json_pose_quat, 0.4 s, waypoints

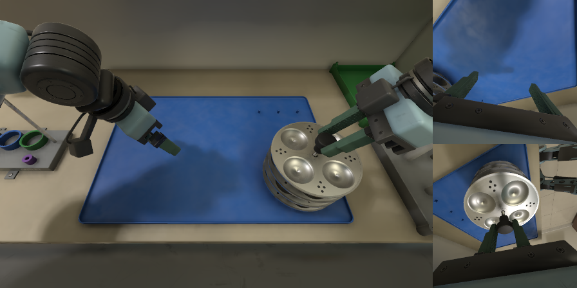R 384 -198 170, 8 44 -90, -98 18 0, 32. L 446 130 110, 24 -24 -94, 70 71 0, 110. Base. Head 0 56. Camera 192 0 441, 56 0 -83, 0 -100 0
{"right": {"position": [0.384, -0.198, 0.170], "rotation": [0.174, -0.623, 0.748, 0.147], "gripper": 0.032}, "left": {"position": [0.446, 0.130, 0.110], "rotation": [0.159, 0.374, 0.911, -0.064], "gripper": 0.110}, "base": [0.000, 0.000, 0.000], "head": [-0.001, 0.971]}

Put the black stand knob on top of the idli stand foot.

{"right": {"position": [0.385, -0.199, 0.159], "gripper": 0.020}}
